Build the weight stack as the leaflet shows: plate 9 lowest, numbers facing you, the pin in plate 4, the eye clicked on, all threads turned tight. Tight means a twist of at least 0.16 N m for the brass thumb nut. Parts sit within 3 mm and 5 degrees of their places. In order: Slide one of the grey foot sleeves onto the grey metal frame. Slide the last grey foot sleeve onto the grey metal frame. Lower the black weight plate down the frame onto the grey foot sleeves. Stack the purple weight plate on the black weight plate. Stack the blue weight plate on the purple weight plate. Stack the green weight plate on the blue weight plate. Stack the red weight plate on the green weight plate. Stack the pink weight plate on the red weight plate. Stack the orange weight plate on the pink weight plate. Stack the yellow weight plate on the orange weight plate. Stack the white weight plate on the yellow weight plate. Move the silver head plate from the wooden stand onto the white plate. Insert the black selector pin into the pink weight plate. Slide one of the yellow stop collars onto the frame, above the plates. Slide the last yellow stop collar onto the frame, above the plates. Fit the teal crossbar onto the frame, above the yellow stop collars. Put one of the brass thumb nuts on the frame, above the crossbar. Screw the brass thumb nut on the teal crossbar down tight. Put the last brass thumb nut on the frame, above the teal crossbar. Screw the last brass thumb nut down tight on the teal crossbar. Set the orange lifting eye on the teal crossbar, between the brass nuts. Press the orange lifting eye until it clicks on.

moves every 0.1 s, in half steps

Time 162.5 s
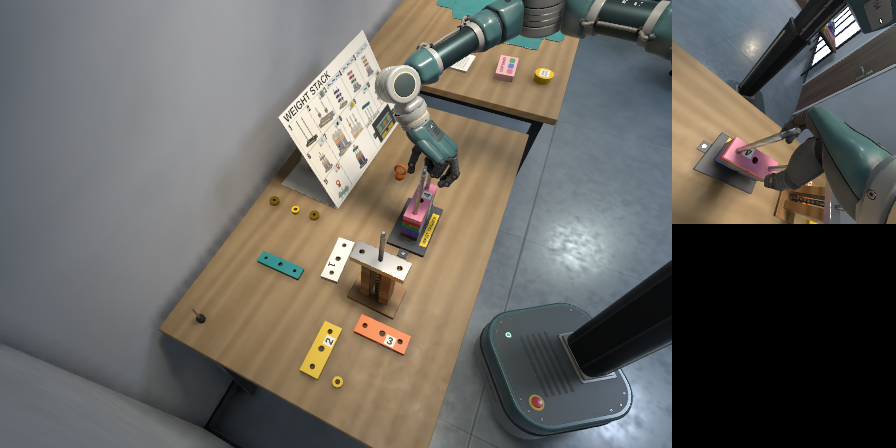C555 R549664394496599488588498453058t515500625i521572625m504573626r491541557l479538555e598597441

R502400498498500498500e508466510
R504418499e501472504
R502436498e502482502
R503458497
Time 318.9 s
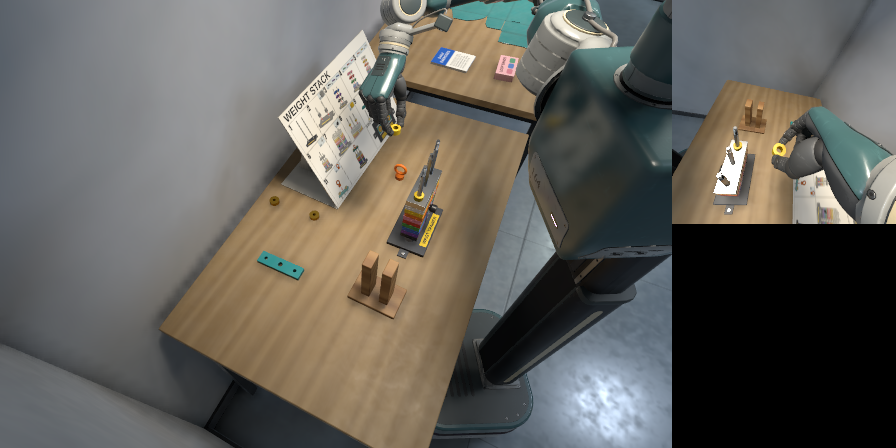C555 R530640405526593475429500430008t516530625i516561626m507544566r490542559l478541553e607593459

B486531433
B487528437
B489524446
B492518460
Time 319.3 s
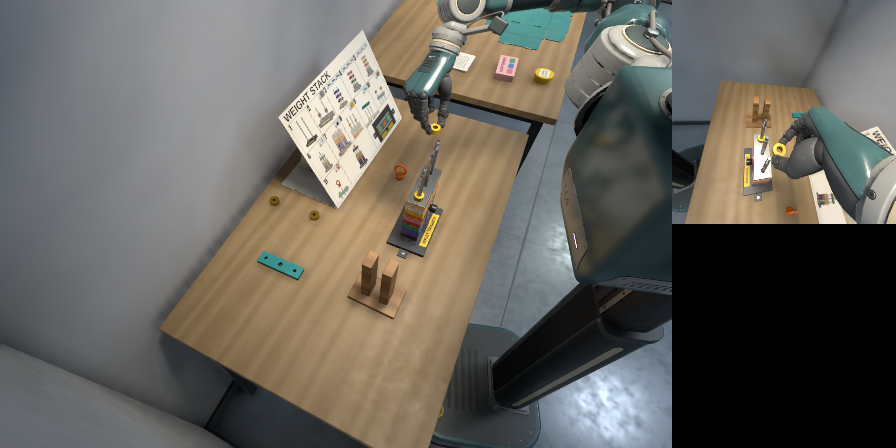C555 R549640404520593470417500444008t516530625i516561626m507544566r490542559l478541553e636593442

B496511476
hold
hold
hold
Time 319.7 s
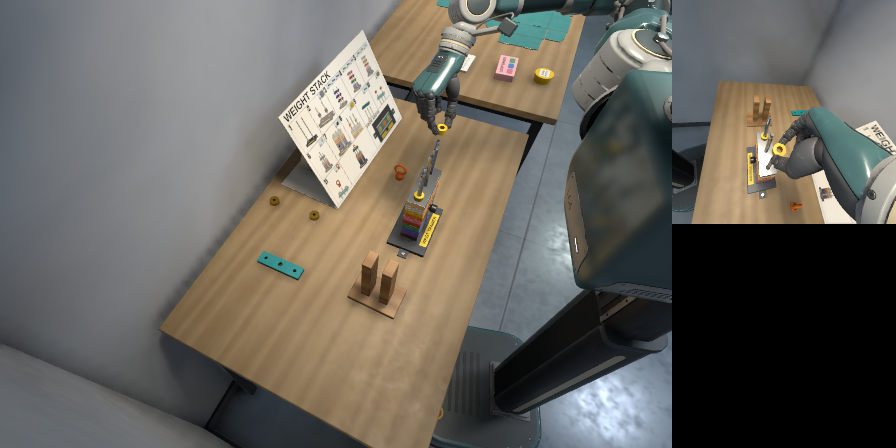C555 R551640404520593470416500446008t516530625i516561626m507544566r490542559l478541553e641593438

hold
R501498494502500500500
hold
R501500496
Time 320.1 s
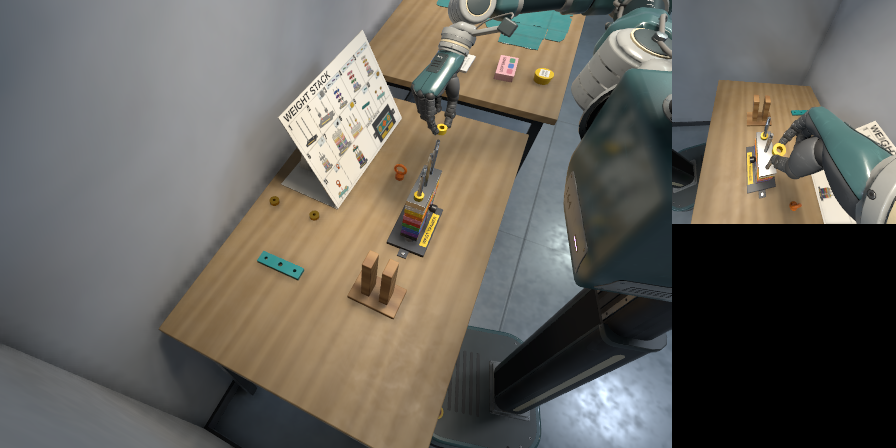C555 R551640404520593470416500446008t516530625i516561626m507544566r490542559l478541553e641593438

hold
hold
R499508496
R499514494
R499510494
